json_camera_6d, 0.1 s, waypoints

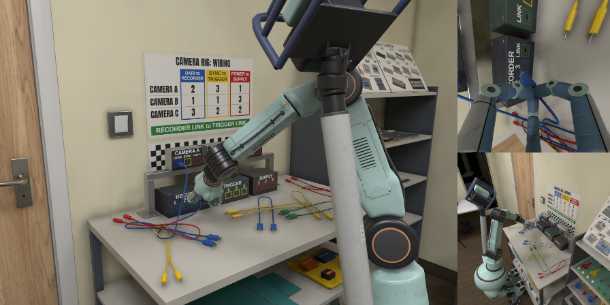R -88 151 1124, -27 51 82, 0 85 -53, 1, tips 0 -7 131, 9 4 132, -8 4 133. Base. Camera 1296, 0 -98 -20
{"arm": {"position": [-0.088, 0.151, 1.124], "rotation": [0.963, 0.146, 0.228, -0.004, 0.850, -0.527], "gripper": 0.001, "thumb": [0.000, -0.007, 0.131], "index": [0.009, 0.004, 0.132], "middle": [-0.008, 0.004, 0.133]}, "base": [0.000, 0.000, 0.000]}

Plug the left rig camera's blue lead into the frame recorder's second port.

{"arm": {"position": [-0.094, 0.159, 1.126], "rotation": [0.894, 0.049, 0.446, 0.199, 0.848, -0.491], "gripper": 0.000, "thumb": [0.000, -0.005, 0.130], "index": [0.003, 0.002, 0.128], "middle": [-0.001, 0.001, 0.128]}, "base": [0.000, 0.000, 0.000]}
